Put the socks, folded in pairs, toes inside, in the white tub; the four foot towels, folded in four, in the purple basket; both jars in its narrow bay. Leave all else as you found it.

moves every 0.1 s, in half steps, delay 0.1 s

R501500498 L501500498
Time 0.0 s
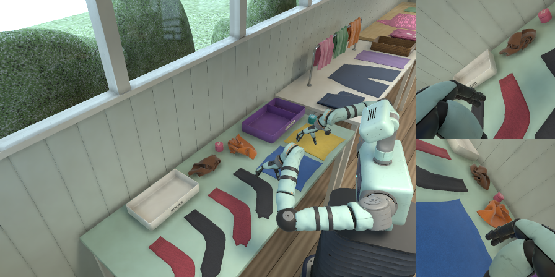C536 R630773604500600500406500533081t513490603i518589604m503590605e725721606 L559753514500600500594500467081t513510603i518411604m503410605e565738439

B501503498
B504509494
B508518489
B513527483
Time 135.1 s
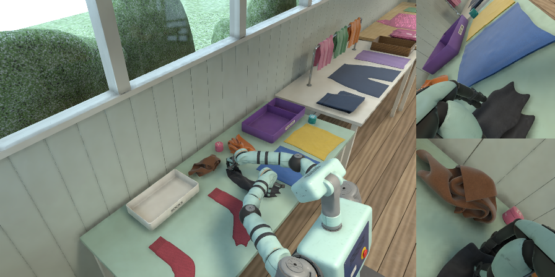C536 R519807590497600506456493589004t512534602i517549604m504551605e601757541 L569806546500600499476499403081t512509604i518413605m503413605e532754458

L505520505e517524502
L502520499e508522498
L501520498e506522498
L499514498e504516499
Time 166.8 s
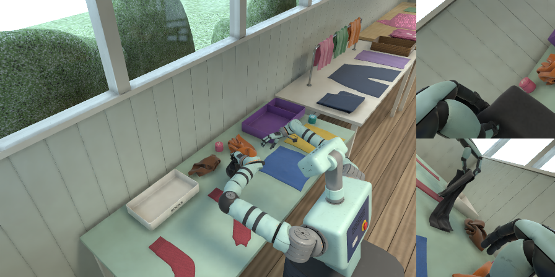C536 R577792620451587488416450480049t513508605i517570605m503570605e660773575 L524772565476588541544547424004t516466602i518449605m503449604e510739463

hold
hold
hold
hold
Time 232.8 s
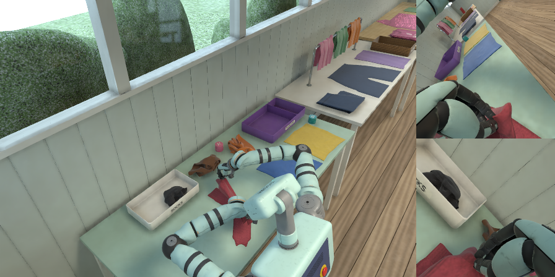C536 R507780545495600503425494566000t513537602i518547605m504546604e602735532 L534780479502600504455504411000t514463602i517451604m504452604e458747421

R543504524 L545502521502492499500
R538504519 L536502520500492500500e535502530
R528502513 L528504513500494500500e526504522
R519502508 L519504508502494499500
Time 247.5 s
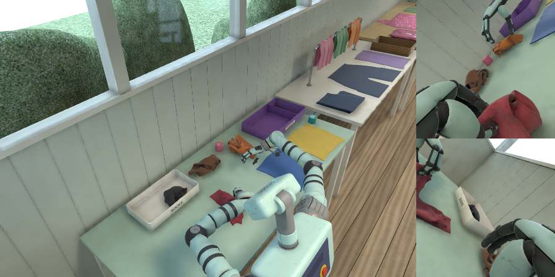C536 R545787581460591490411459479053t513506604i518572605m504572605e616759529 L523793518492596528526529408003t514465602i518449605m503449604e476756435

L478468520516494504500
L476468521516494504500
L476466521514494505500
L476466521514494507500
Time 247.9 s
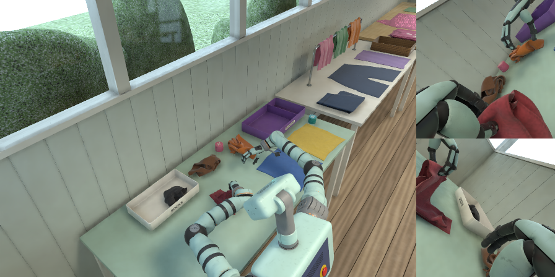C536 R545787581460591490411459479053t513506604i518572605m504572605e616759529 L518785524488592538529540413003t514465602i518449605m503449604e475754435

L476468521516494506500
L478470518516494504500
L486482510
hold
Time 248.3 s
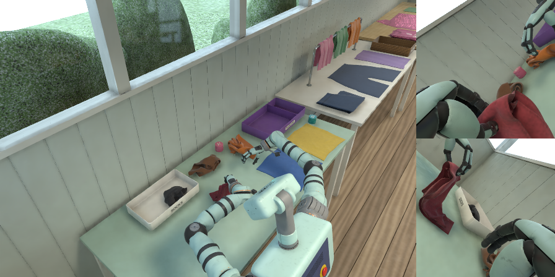C536 R545787581460591490411459479053t513506604i518572605m504572605e616759529 L513779529483587546531549418003t514465602i518449605m503449604e475752436

hold
hold
hold
hold
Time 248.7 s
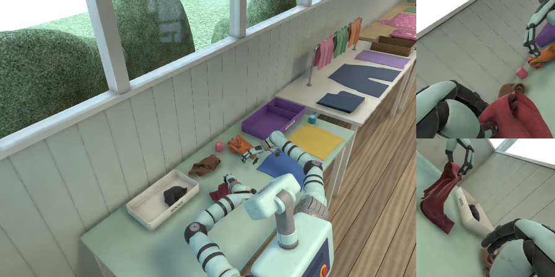C536 R545787581460591490411459479053t513506604i518572605m504572605e616759529 L513778529483587546531549419003t514465602i518449605m503449604e475752436

hold
hold
hold
hold
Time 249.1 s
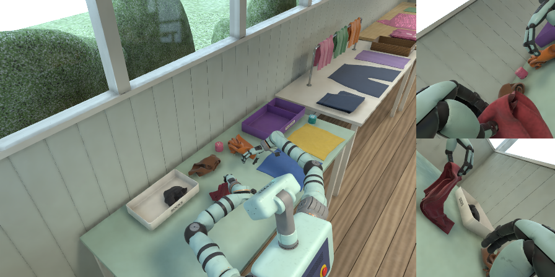C536 R545787581460591490411459479053t513506604i518572605m504572605e616759529 L513778529483587546531549419003t514465602i518449605m503449604e475752436

hold
hold
hold
hold
hold
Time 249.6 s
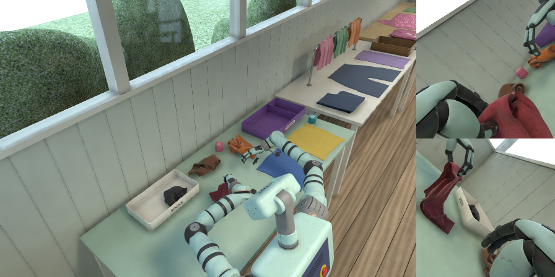C536 R545787581460591490411459479053t513506604i518572605m504572605e616759529 L513778529483587546531549419003t514465602i518449605m503449604e475752436

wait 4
L499500496
L500502485501506502500
L502506475500514500500e473496482
L500510469502516499500e467498478
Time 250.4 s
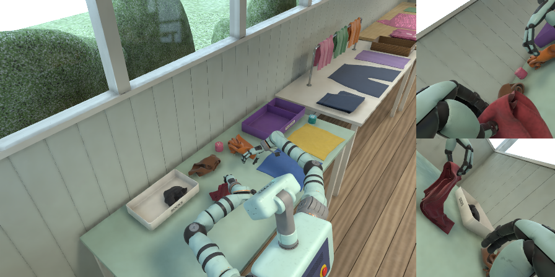C536 R545787581460591490411459479053t513506604i518572605m504572605e616759529 L513778528483587547529550418003t514465602i518449605m503449604e474752435

L500510467502514499500
L500512467500514500500
L500514467498516501500
L502516467498516501500
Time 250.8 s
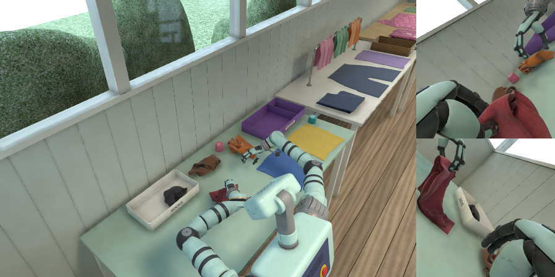C536 R545787581460591490411459479053t513506604i518572605m504572605e616759529 L513781522489586549519550416003t514464602i518449605m503449604e467752430

L501520465499514498500
L501522463499514498500
L500524461498514501500
L500526461496514501500
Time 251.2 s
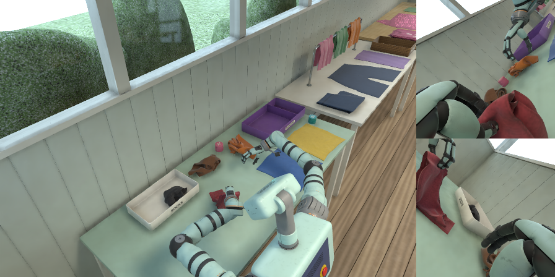C536 R545787581460591490411459479053t513506604i518572605m504572605e616759529 L513785514495587550509550414003t514464602i517449605m503449604e461755424

L500528461496514499500
L500528461498512499500e479504475
L503526462498512499500e481502476
L501524465496510501500e484506477
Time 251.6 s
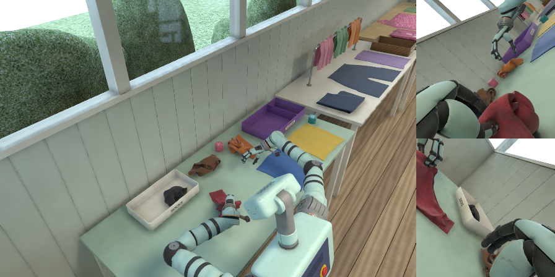C536 R545787581460591490411459479053t513506604i518572605m504572605e616759529 L514791506500588548501548412003t515464602i517449605m503449604e456757418

L501524465494508502500
L501524465494508500500
L502522467494508500500
L502522468494508500500
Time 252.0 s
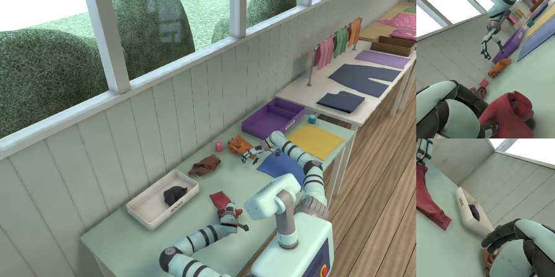C536 R545787581460591490411459479053t513506604i518572605m504572605e616759529 L514797498503589545494545411003t515464602i517449605m503449604e452758413

L502522468492506500500
L502522468492506500500
L502522468490506503500
L501522471490504503500
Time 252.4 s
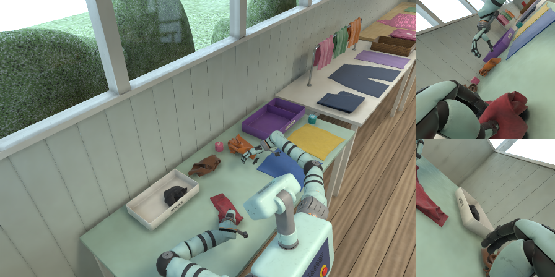C536 R545787581460591490411459479053t513506604i518572605m504572605e616759529 L515802491505592539489540409003t515465602i517449605m503450604e450759409

L503522472488502501500
L504522474486502502500
L502520477486502502500e499482504
L500512485
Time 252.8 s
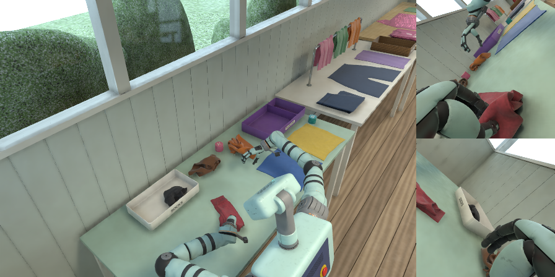C536 R545787581460591490411459479053t513506604i518572605m504572605e616759529 L515806486505595532487533406003t515465602i517449605m503450604e449759408

hold
L501500498498500501500
hold
hold
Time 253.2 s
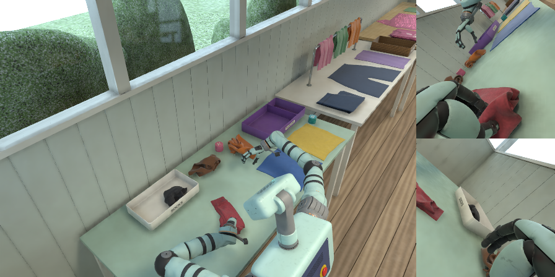C536 R545787581460591490411459479053t513506604i518572605m504572605e616759529 L515808484504596527486528405003t515465602i517449605m503450604e449757409

L499502496
L498504494m501504499
L500504492t499493497i500508497m501503499
L500504492t498503500i500502499m500499500
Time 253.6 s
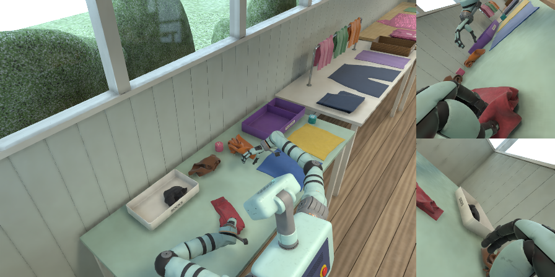C536 R545787581460591490411459479053t513506604i518572605m504572605e616759529 L515809483504596527486527405003t515465602i517449605m503450604e449757409

L500504492t498511502i500496500m500495501
L499504490t498510502i500497501m500496501
L499502490t498514502i500492501m500493501
L499500488t499506500i500497500m500497500
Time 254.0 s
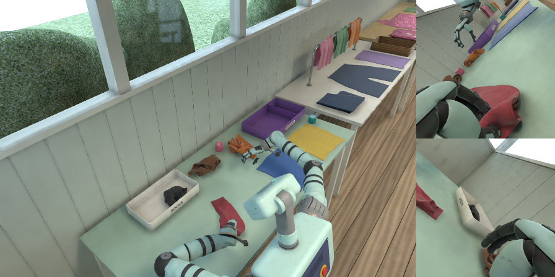C536 R545787581460591490411459479053t513506604i518572605m504572605e616759529 L515810482504596527486527405014t513473604i518447605m503446605e449758408

L499500488t500507500i500494500m500494500
L499502488t501500500i500499500m500499500
L498502486t500505500i500494500m500494500
L498500486t500502500i500498500m500498500
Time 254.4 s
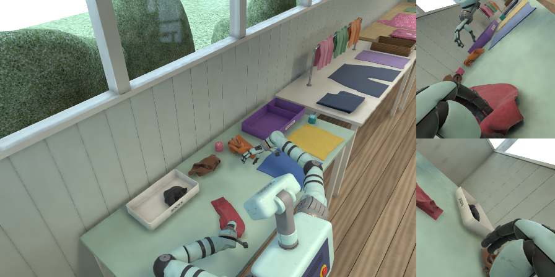C536 R545787581460591490411459479053t513506604i518572605m504572605e616759529 L515810480504596527486527405027t513481604i518441605m503441605e448758406

L499500488t500506500i500494500m500494500
L499500490t500502500i500498500m500499500
L500494492t500505500i500495500m500495500
L500486494498500501500t500502500i500498500m500498500
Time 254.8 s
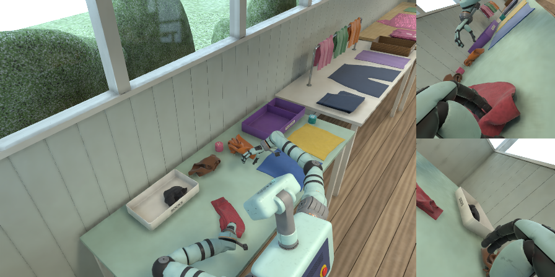C536 R545787581460591490411459479053t513506604i518572605m504572605e616759529 L514810477504596527486527405036t513485604i518436605m503436605e447759404

L500478494494500502500t500505500i500496500m500496500
L499470496492500502500t500502500i500498500m500499500
L499466498492500500500t500504500i500496500m500497500
L499468498494500500500t500502500i500498500e502452508
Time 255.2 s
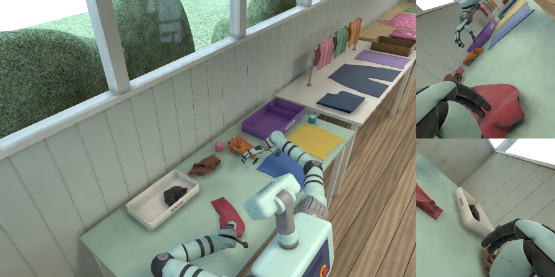C536 R545787581460591490411459479053t513506604i518572605m504572605e616759529 L514805476503597523486524404043t512489604i518433605m503433605e447753405

L501472502494498502500t500504500i500497500m500496500e505456511
L501474510494494502500t500502500m500498500
L501474518494488502500t500503500i500497500m500497500
L500476525494484500500
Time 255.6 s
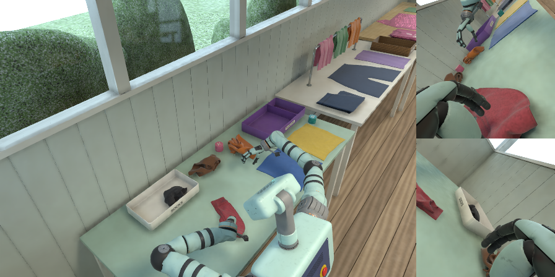C536 R545787580460591490411459479053t513506604i518572605m504572605e616759529 L514798477502598519488519403050t512492604i518430605m503430605e448744408

L498476533494480500500t501503500i500497500m500497500
L498476540492478502500
L500476546494474500500t500503500i500498500m500498500
L500478546496474499500t500502500
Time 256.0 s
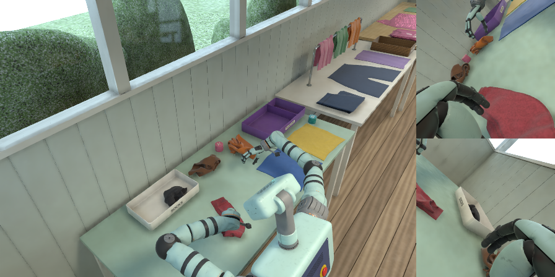C536 R545787581460591490411459479053t513506604i518572605m504572605e616759529 L513793485500599513502513401055t513494605i518427605m503427605e453737415

L499488527496484501500
hold
hold
L501500496
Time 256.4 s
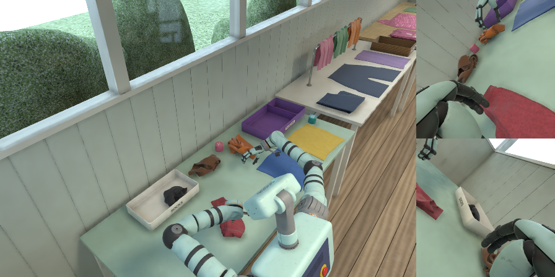C536 R545787581460591490411459479053t513506604i518572605m504572605e616759529 L513790492498600510515510402058t513496605i518426605m503426605e458733420

L502502499t500499500
L499514513500496500500
L496526526498490499500
L495530530496488499500i500501500m500501500
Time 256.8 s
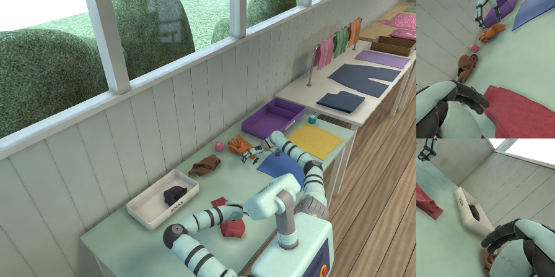C536 R545787580460591490411459479053t513506604i518572605m504572605e616759529 L513792493498600509516510402057t513496605i518426605m503426605e459734421

L497528528496490499500i499500500m501500500
L500526523498492499500t500495500i500503500m500502500
L499526519498492501500t500499500i500501500m500500499
L498526515m500501500
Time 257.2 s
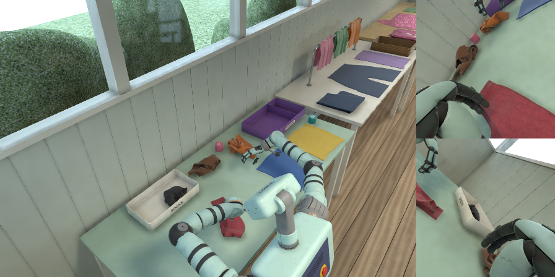C536 R545787581460591490411459479053t513506604i518572605m504572605e616759529 L512798500499600506524506403056t513494605i517426605m504426605e463739426

L499524513500498500500
L498524509
L497524505
L497522505
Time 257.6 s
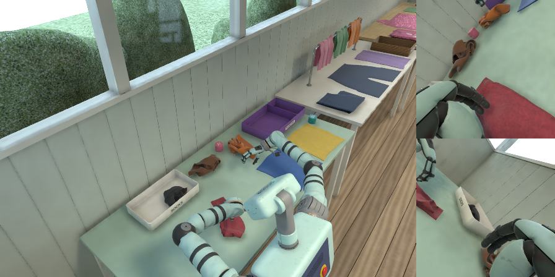C536 R545787581460591490411459479053t513506604i518572605m504572605e616759529 L512804503499600504527505404054t513494605i518427605m504427605e466743429

L499522504
L501520502
L500516500
L499512498e502502501
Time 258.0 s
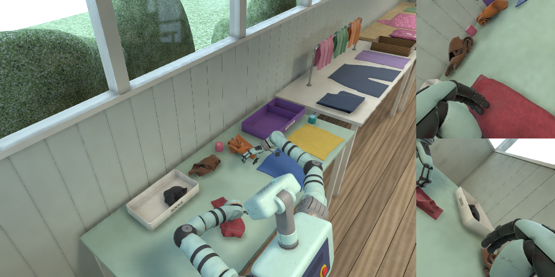C536 R545787581460591490411459479053t513506604i518572605m504572605e616759529 L512808504498600505527505404054t513494605i518427605m504427605e466747429

L499510498
L501508498
L501508498
L499508498
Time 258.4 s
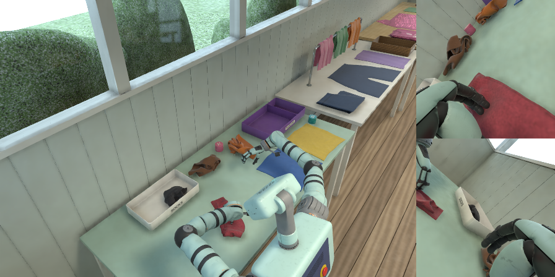C536 R545787580460591490411459479053t513506604i518572605m504572605e616759529 L512811504498600505527505404055t512494604i518427605m504427605e467747430

L499508498
hold
hold
L499508498498500499500t501499500i500501500m500501500
L499508498495500497500t501498500i500502500
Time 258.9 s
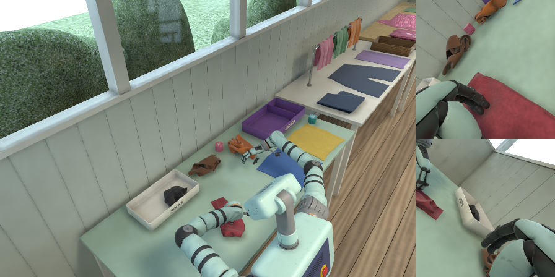C536 R545787580460591490411459479053t513506604i518572605m504572605e616759529 L512811504499600504527504404055t512495604i518427605m504427605e467747430

L499508498496500499500t501492500i500505500m500503500
L499508498496500499500t501484499i500509499m500505499
Lt502478498i500513499m500507499
Lt502479497i500512499m500508499
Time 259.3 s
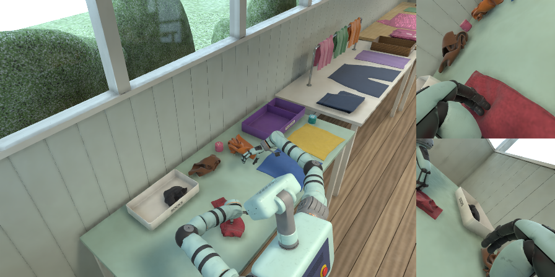C536 R545787580460591490411459479053t513506604i518572605m504572605e616759529 L512812504500600499527499404048t512491604i518432605m504430605e468747430

Lt502482497i500510499m500508499
Lt501491498i500507499m500507499
Lt500498500i500503499m500505500
Lt500501501i500501500
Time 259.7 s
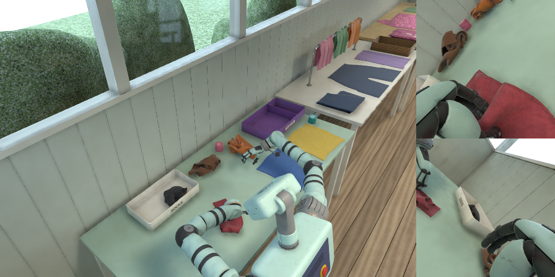C536 R545787580460591490411459479053t513506604i518572605m504572605e616759529 L512812504500600499527499404018t514472602i518444604m504439604e468747430

Lt500503502i500499501m500501501
Lt499508502i500497501
Lt499502501i500500501
Lt500496499i500504499m500502499
Lt501489497i500509498m500504499
Lt501487496i500511497m500506499
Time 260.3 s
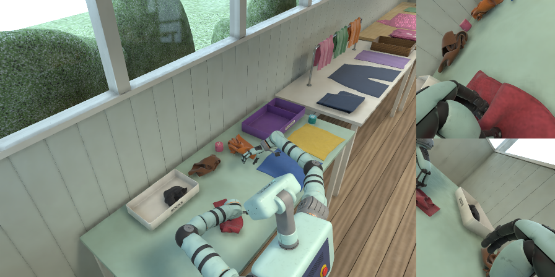C536 R545787580460591490411459479053t513506604i518572605m504572605e616759529 L512812505500600500527500404017t513473603i518445605m504441604e468747430

L499506498502500501500t501488496
L499506498t501489497i499508498m500505499
hold
Li499508498
